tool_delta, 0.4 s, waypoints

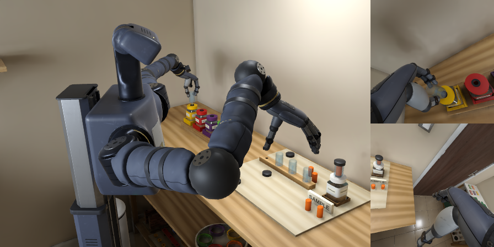R 244 468 932, 0 100 0, 100 0 -9, 96, tips 15 -12 123, 21 106 124, 4 106 125, -13 107 122, -28 104 102. L -3 676 2010, 0 100 0, -78 0 -63, 23, tips 14 -27 124, 24 -64 125, 7 -65 125, -10 -43 56, -22 -42 51. Base. Camera 857, -2 39 92, 100 5 0

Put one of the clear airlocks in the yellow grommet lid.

R500500500 L500499510500500500485t504465486i497516494m499518492r500500500l500500500 B500500500
